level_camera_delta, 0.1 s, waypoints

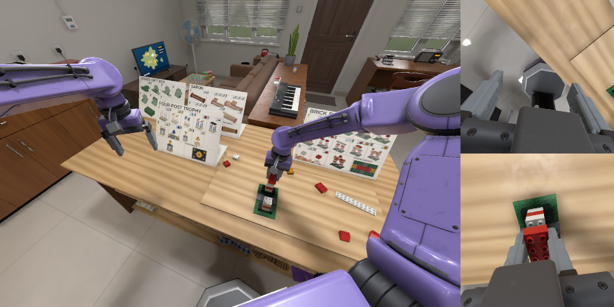R 185 534 404, 0 100 0, 95 0 -30, 31. L -300 337 367, 0 100 0, 97 0 25, 94. Base. Camera 671, 0 70 71, 100 0 0

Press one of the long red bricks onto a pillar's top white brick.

R497523499500499500470 L500500500 B500500500
